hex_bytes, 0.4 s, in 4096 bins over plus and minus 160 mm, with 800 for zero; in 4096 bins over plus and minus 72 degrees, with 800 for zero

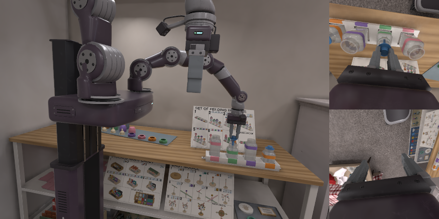R 71 15 425, 0 100 0, 18 0 98, 94. L 404 296 957, 2 100 7, -96 0 27, 23. Base. Camera 455, 1 17 98, 100 -5 0

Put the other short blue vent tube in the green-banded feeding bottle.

8008008008008008000007F27FA89C800800800C7D800800800
